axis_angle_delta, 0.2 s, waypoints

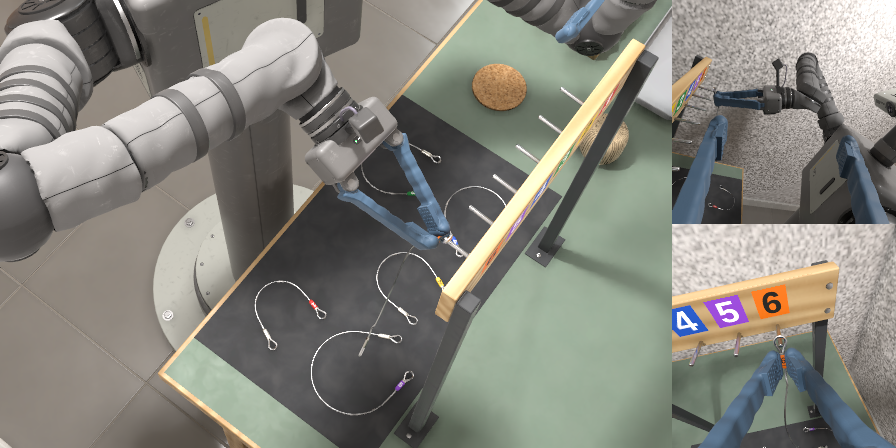R 473 26 488, 82 30 -48, 34 -94 0, 4. L 300 253 607, 14 -99 -7, -91 -16 37, 124. Camera 802 -303 1470, -36 22 -91, 48 88 2

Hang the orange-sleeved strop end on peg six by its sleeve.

right position: 1.5 0.7 -0.6; rotation: 0.37 -0.93 0.00 4.3; gripper: 0.0
left position: 0.0 0.0 0.0
